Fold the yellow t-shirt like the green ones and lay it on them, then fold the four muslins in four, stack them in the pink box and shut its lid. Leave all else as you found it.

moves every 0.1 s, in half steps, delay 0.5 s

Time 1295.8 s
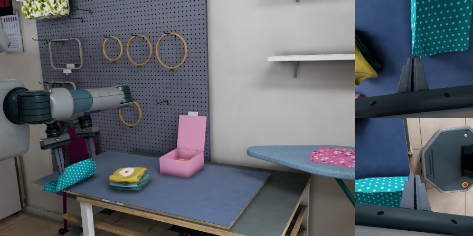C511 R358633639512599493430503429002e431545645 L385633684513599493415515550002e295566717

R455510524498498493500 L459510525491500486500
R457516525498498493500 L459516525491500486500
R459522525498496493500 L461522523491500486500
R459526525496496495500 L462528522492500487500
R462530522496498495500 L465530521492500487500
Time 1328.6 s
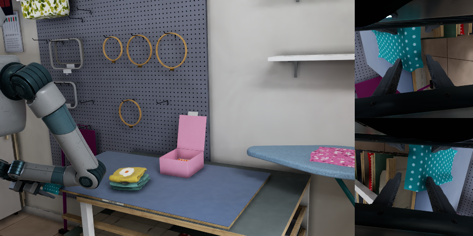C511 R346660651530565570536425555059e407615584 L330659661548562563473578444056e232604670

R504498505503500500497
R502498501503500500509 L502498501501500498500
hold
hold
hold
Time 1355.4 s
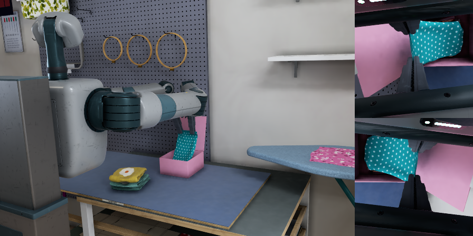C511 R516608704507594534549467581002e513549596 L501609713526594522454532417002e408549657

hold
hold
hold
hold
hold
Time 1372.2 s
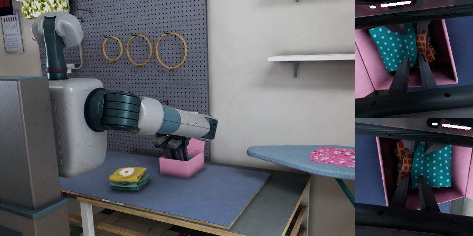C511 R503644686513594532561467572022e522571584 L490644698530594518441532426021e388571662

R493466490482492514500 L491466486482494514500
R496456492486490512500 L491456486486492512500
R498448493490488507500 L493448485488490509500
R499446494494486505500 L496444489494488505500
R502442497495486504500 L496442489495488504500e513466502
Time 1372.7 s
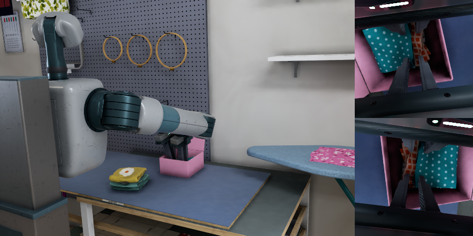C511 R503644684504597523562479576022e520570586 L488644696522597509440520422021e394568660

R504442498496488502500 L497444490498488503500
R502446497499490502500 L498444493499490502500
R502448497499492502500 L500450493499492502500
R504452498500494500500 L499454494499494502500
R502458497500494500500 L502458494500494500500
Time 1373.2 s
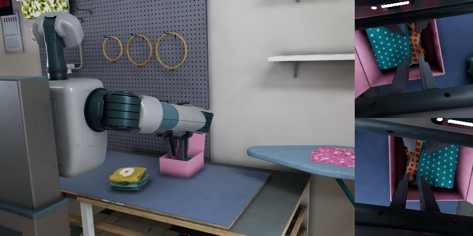C511 R502635683496599513557491582022e518565589 L487635694514599500444508418021e399563659

R501464498 L499464494
R500474497500496500500 L498474496500496500500
hold
hold
hold
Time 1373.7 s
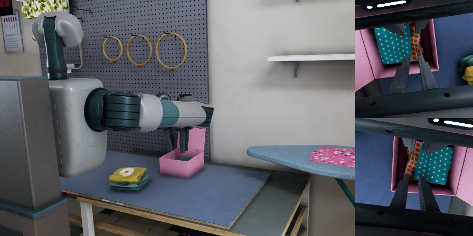C511 R503625683494599512552493585022e518559590 L487625693513599500449507414021e399557660

hold
R502494497 L504506505500500500497
R506490495503500500500 L507512515501500498493
R512486494506500499500 L511522523
R513484492507502500500 L513524527501500498494
R515482493507502500500 L513528527
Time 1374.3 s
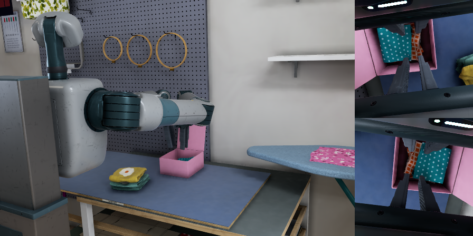C511 R503622683494599512550493586022e519557590 L488622692513599500451506413021e399555661

R515480493507502500503 L511530528503500500497
R514478495508500499500 L513532527
R514476495508500499500 L509532524
R515474496508500499500e518490486 L507534520503500500500
R514472498508500499500e516486489 L504534515
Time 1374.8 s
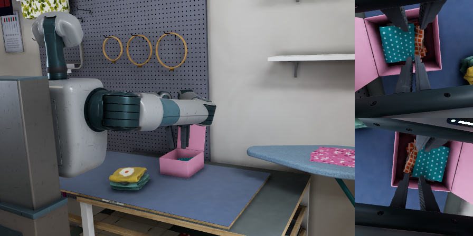C511 R505620682494599514550491586022e521557588 L489624695514599500451507413007e402556659

R513470499510500497500 L501536508
R514468501508500496500 L498538506
R515464503509502494500 L498540503
R516462505509502494500 L494540501
R515460506512502494500 L496538499
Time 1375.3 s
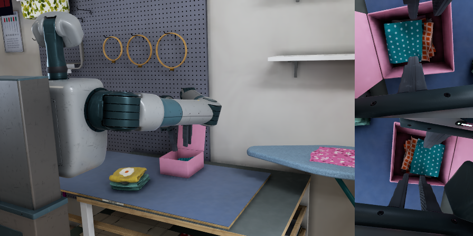C511 R508616682494598519550486585025e526556585 L492631701514599501451507413000e411557654

R516458509512500494500 L494534495
R513456509513500492500 L493528492
R514454511514502491500 L491520488e497516498
R513452512514502491500 L486516485e467522521
R512450514517502490500 L484512481
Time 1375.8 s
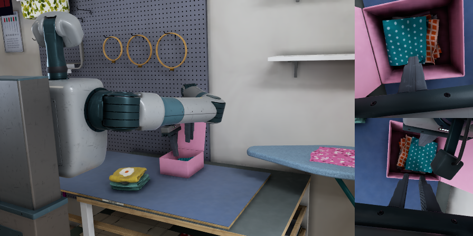C511 R511611682497597525550480584025e529553582 L493639703514599501451508413000e418559648

R509450514517502490500 L481508479
R508450516517500490500 L482506477
R508452516514500491500 L482504477
R507454518514502491500 L484502478500500500500
R506454519514502491500 L484502478
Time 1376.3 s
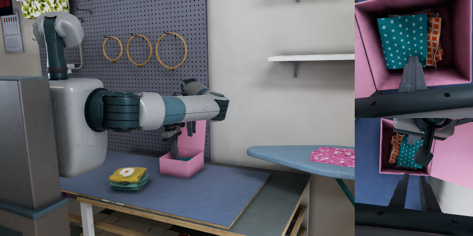C511 R514604684501595532550471582025e532550580 L493644703514599502451508413000e420562645

R505456521514502491500 L484502478
R503456520514502491500 L485502477
R502458521514502491500 L485502477
R501460523516502489500 L485502474
R501462523514502488500 L483502475
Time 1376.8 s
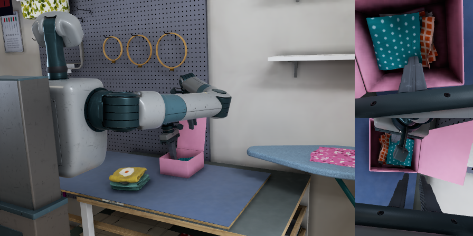C511 R516594688508590543548459577025e534547578 L490647699514599502451508413000e410566652

R499464524514502488500 L482502474
R498466523514500491500 L483502475
R499468522513500492500 L483502475
R499472522513500492500e493488510 L487502478
R499474522512502494500e491492508 L490496483
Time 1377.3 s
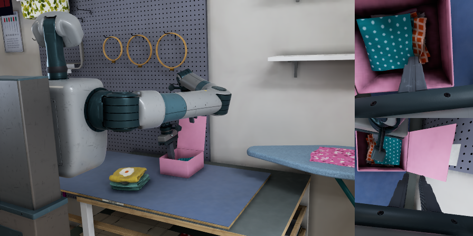C511 R517586692514585551546449572025e534545578 L488648695513599502451509413000e403568656

R499478522510502493500 L493490490
R499482522509502492500 L495478494
R497486520509502492500 L496470495
R497488520508500493500 L498460496
R496488519506500495500 L497454498
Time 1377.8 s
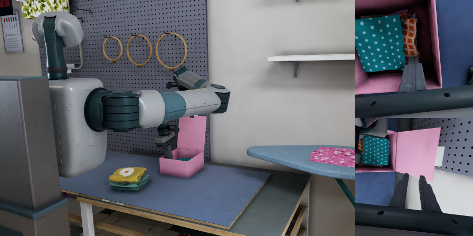C511 R517580697520579558543440567025e533543579 L485648691513599502451509413000e397570658

R497488518505500496500 L497450498
R498490516505500496503 L497446498
R498490516 L496444499
R498492513504500498500 L496444499
R496492512504500498500 L494442498
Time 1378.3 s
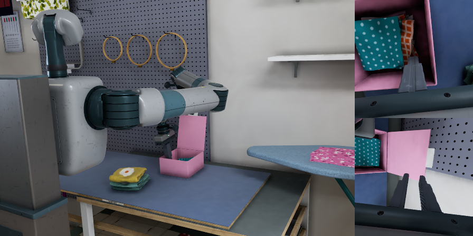C511 R517577702524574563541434563025e532542581 L484645690513599502451508413000e395568659

R497494510 L494442498e494468511
R497494510 L494442498
R498496509501502498503 L493448500
L496460499
L497476498
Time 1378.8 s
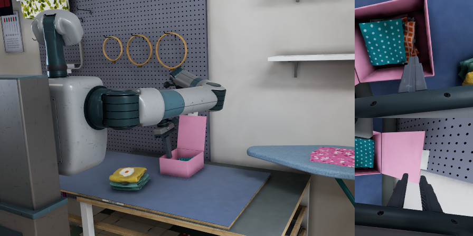C511 R517575705526572565539431561028e530541583 L484635690513599502451508413000e394563661

R498496499501500498500
hold
hold
hold
hold
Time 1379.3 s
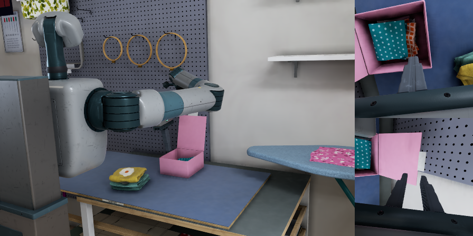C511 R517575707527571565539430560031e528542584 L483625690514599502451509413000e392557663

hold
R498500503 L493488500497500498507
R498500509499500502503 L487478501495502496510
R498502516 L480466500492502494500
R496502519 L476460502490502493507
R496504522499500502500 L472456501486502492500
R498506523498500503503 L469454502484502491508
R498506526 L464454501484504491500
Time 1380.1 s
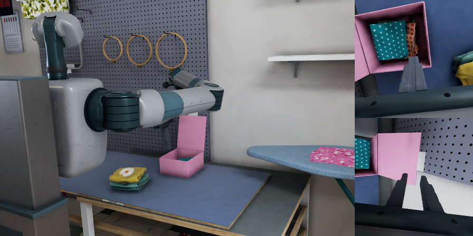C511 R517575708527570566539429559031e528542584 L483624690514599502451508413000e392557664

R499508524496500502500 L460458503483504490505
R501510526 L458460504485502487500
R500512527496498502505 L455462504485502484505
R501512526496498502500 L451464506487500481500
R501514526 L449466505487500481505
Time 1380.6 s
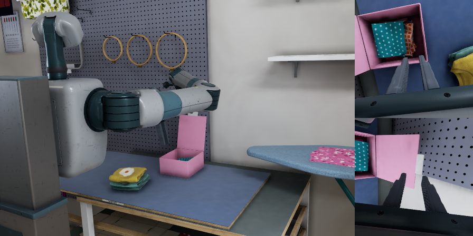C511 R517576712526571565540431560037e525542588 L479617691518598494450504414025e386555666

R502514524496500502500 L446466505487500481500
R504516525496500502503 L444466506487500481505
R506516522 L444468506487500481500e426512505
R506516519499500502500 L441472506487500481505e423512503
R507518518 L441474506488500479500
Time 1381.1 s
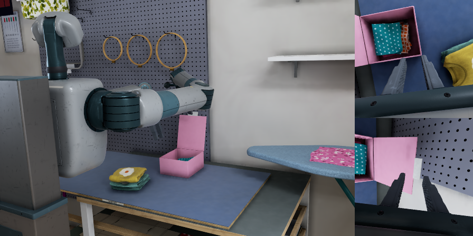C511 R517578717524574563540433562042e519542592 L471610692527595484449500414035e374556669

R505518516 L441476506489500482504
R507518515 L442480505489500482500
R507518515 L444482506490500483503
R506518512500500500500 L446484505490500483500
R506518509 L449488505491502486503
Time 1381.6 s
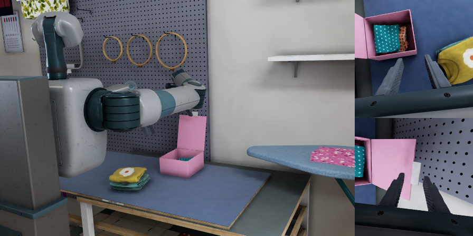C511 R518582723523576561541435564045e512542597 L460604693539589477449500414050e358558671

R505516506 L452490504492500487500
R504514505 L459494502493500490500
R504510501 L473494500
hold
L495496496
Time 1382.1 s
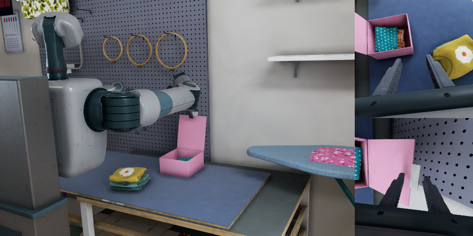C511 R519586726523576561541436564045e506543600 L449600695550582471449501414057e344561670

hold
R501498496
hold
hold
hold
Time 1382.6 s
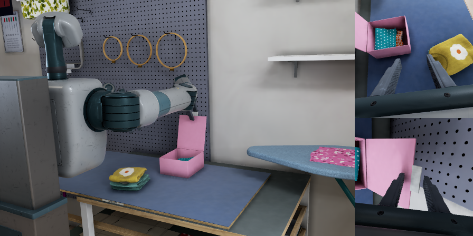C511 R520588728523576561541436565045e503543601 L441599696555577468449500414060e336564669

hold
L502498497
R500496493
hold
hold
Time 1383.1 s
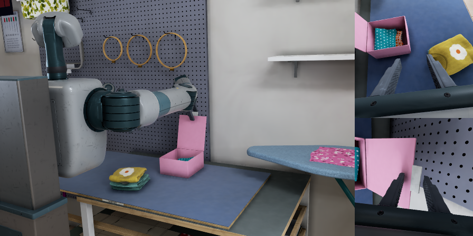C511 R520589728523576561541436564045e503544601 L441599696555577467449500414060e336564668

R500498493
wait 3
R497496488500500500497
R493494482
R489492474500500500497e524498488
R485492469500500500493
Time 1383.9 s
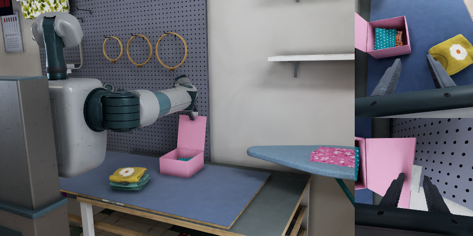C511 R520589728523576561541436564045e503544601 L441599696555577467449500414060e336564669

R482490464
R481494461499500502497
R480494460
R478494459499500502497
R476494458
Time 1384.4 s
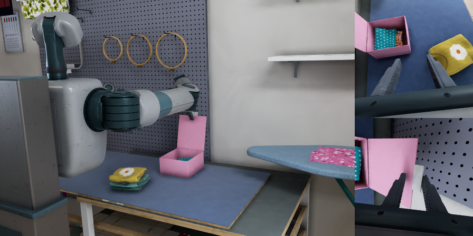C511 R519588726523576561541435564035e506544600 L441599696555577467449500414060e336564669

R476494458500500500497
R478494459
R478496462
R480496463
R482498464500500500497
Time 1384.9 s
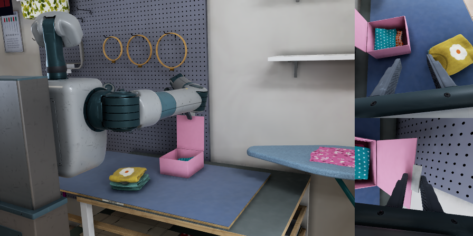C511 R515587719523576561541436564029e514544595 L441599696555577467449500414060e336564668

R482498467
R486500472
hold
R494498488
R498498493
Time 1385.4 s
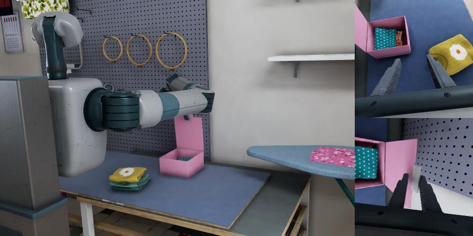C511 R511586712523576561541436564023e520545591 L441599696555577467449500414060e336564668

hold
hold
hold
hold
R501498498
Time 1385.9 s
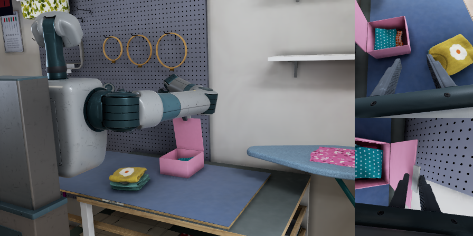C511 R508587709524576561541435564023e523546588 L441599696555577467449500414060e336564668

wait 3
R497500490
R492502484502500501497
R489504477
R486504472
R485506469503500500500
R482508467501500498497
R480510466501500498500e512510487
R480510466501500498500e513510485
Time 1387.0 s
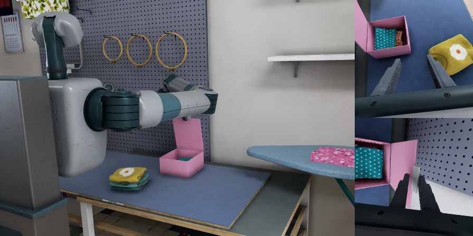C511 R508587708524576561541436564020e524546588 L441599696555577467449500414060e336564669

R480514463503500500500e516508485
R478516462503500500497e515518483
R478520462504500498500e513518485 L502496497
R478522462
R480524460504500498500
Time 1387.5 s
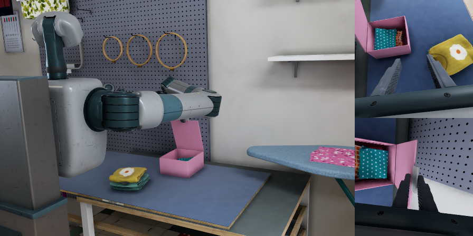C511 R505589703524575562541435564017e527549585 L441599696555577467449500414060e336564668

R477524461504500498500
R477526461505500496500
R478528462505500496500
R481532461505500496500
R480534463507500498500
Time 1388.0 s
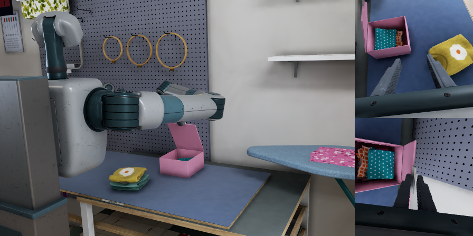C511 R501592696525573563540433562014e530551582 L442599696555577467449500414060e337564669

R480534466507500498500
R480538466507500498500
R484538468505500496500
R485540469505500496500
R484540471505500496500
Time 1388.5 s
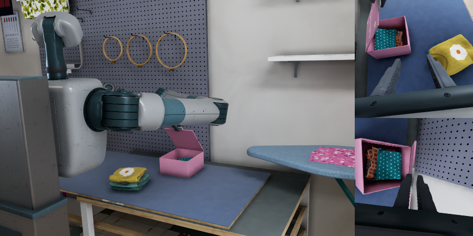C511 R497598689526571566539430560014e532556579 L442599696555577467449500414060e337564669

R485538474507500498503
R486540475507500498500
R489538477
R490538480505500496500
R491536481505502496500
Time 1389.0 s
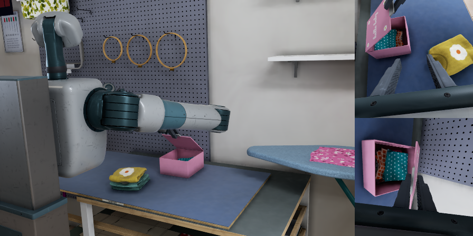C511 R493605683528567569537427557014e533562576 L442599696555577467449500414060e337564669

R492536484
R492536484504500498500e495524494
R492532487504500498500
R494530488504500498503
R496528489504500498500
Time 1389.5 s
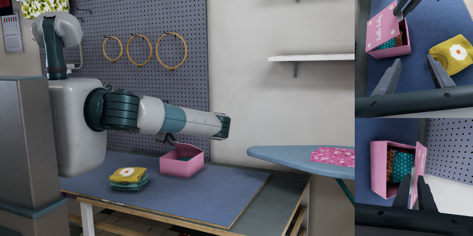C511 R491613679529564571536424554017e533569573 L442599696555577467449500414060e337564669

R497524490504500498500
R498516493
hold
hold
hold
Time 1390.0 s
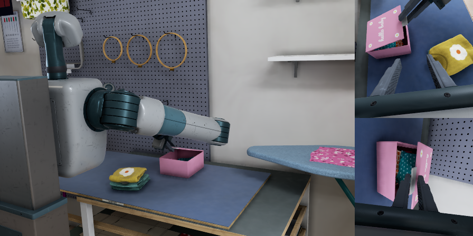C511 R489619677530562572535422552017e533574572 L442599696555577467449500414060e337564669

hold
hold
hold
hold
R500502497
